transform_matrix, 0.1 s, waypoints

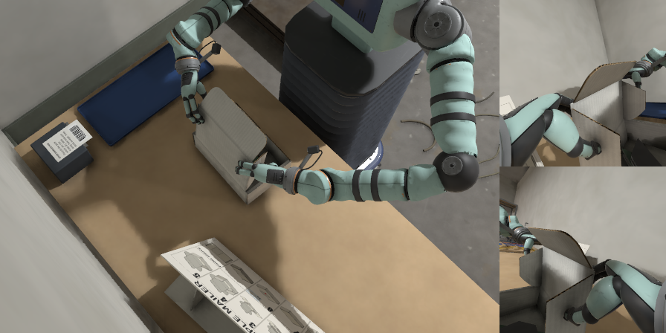R 472 -90 981, 3 69 -72, 83 39 41, 45, tips 12 10 105, 17 68 105, 4 68 105. L 482 99 982, -4 -69 -72, -78 47 -41, 45, tips 11 -10 105, 18 -68 105, 4 -68 105. Base. Camera 853 487 2194, -28 -29 -92, -74 67 1
right matrix: -0.561 0.827 0.031 0.472 0.608 0.386 0.693 -0.090 0.562 0.408 -0.720 0.981; gripper: 0.045; thumb: 0.012 0.010 0.105; index: 0.017 0.068 0.105; middle: 0.004 0.068 0.105
left matrix: -0.622 -0.782 -0.040 0.482 -0.550 0.472 -0.689 0.099 0.558 -0.406 -0.724 0.982; gripper: 0.045; thumb: 0.011 -0.010 0.105; index: 0.018 -0.068 0.105; middle: 0.004 -0.068 0.105
base: 0.000 0.000 0.000

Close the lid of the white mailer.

right matrix: -0.608 0.788 0.094 0.461 0.611 0.389 0.689 -0.089 0.507 0.476 -0.719 0.978; gripper: 0.044; thumb: 0.013 0.011 0.104
left matrix: -0.669 -0.743 0.024 0.468 -0.542 0.465 -0.700 0.100 0.509 -0.482 -0.713 0.977; gripper: 0.044; thumb: 0.013 -0.011 0.104
base: 0.000 0.000 0.001
